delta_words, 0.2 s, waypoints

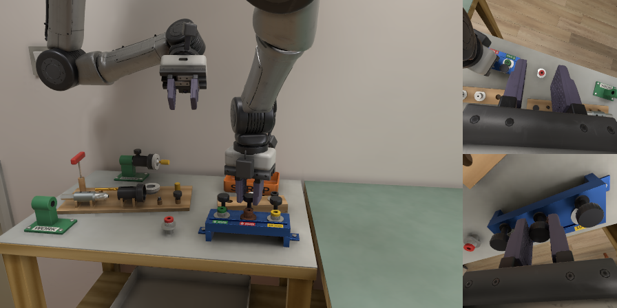R 39 299 636, 0 100 0, 94 0 -33, 24. L -99 103 675, 3 67 -74, -100 0 -4, 34. Base. Camera 385, 0 31 95, 100 0 0

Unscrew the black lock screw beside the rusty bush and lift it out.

R right 1 away 1 ccw 18 open 8 L right 0 tipaway 0 B500500500
